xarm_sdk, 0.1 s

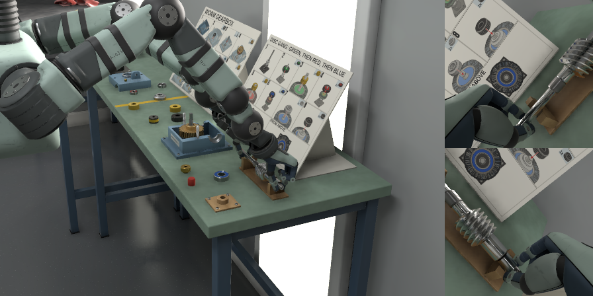R 599 -230 31, -1 0 -100, 100 -1 -1, 0, tips 13 31 104, 14 48 106, 5 37 57, -8 34 52. L 600 -44 33, 0 -1 -100, -100 2 0, 0, tips 13 -31 104, 14 -46 105, 5 -38 52, -8 -36 47. Base. Camera -37 -1299 695, 38 83 -42, 91 -41 1
right.set_servo_cartesian([598.5, -230.2, 31.0, -179.2, 0.2, 89.3])
right.set_gripper_position(0)
right.move_thumb(12.7, 31.5, 104.5)
right.move_index(13.7, 48.3, 105.6)
right.move_middle(5.5, 37.1, 57.4)
right.move_ring(-8.1, 33.6, 51.6)
left.set_servo_cartesian([600.4, -44.3, 33.3, 179.8, -0.4, -91.1])
left.set_gripper_position(0)
left.move_thumb(13.2, -30.8, 103.9)
left.move_index(14.1, -46.3, 105.2)
left.move_middle(5.3, -37.9, 52.4)
left.move_ring(-8.4, -35.9, 46.7)
base.move(0.0, 0.0, 0.0)

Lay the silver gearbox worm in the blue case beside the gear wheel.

right.set_servo_cartesian([598.5, -229.7, 37.0, -179.3, 0.3, 89.4])
right.set_gripper_position(2)
right.move_thumb(13.5, 37.2, 102.8)
right.move_index(14.3, 44.0, 104.1)
right.move_middle(5.5, 37.0, 57.2)
right.move_ring(-8.1, 34.6, 50.7)
left.set_servo_cartesian([600.1, -44.2, 39.6, 179.8, -0.4, -91.1])
left.move_thumb(16.2, -41.8, 99.9)
left.move_index(15.6, -36.5, 101.5)
left.move_middle(5.3, -37.9, 52.2)
left.move_ring(-8.4, -35.9, 46.6)
base.move(0.0, 0.1, 0.0)
